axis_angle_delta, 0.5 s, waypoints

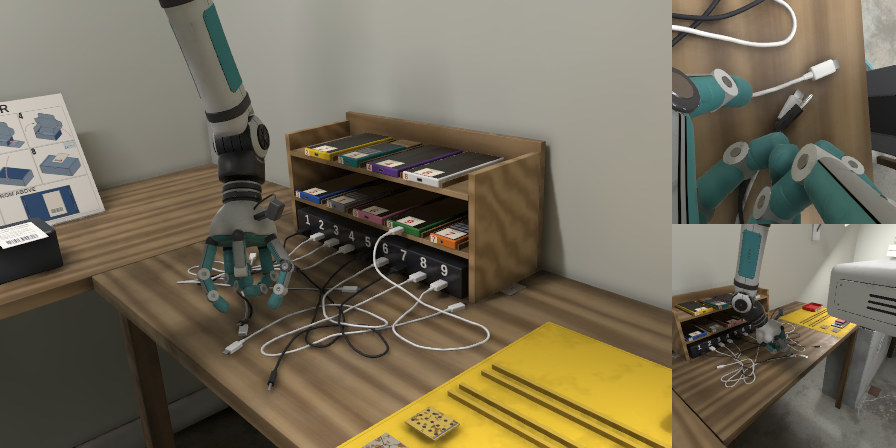R 453 41 31, -28 -47 -84, -71 69 -14, 45, tips 0 -47 146, -23 7 85, 17 23 146, 10 -12 110, 4 -12 124. Base. Camera 165 -793 459, 45 83 -34, 86 -50 -7

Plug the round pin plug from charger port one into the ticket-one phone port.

position: 0.0 0.0 0.1; rotation: 0.69 0.13 0.71 0.4; gripper: 2.8; thumb: 0.0 2.4 0.0; index: 0.2 0.0 0.7; middle: -0.5 -0.7 0.0; ring: 0.3 -0.6 -1.5; little: 0.5 0.3 -0.6
base: 0.0 0.0 0.0
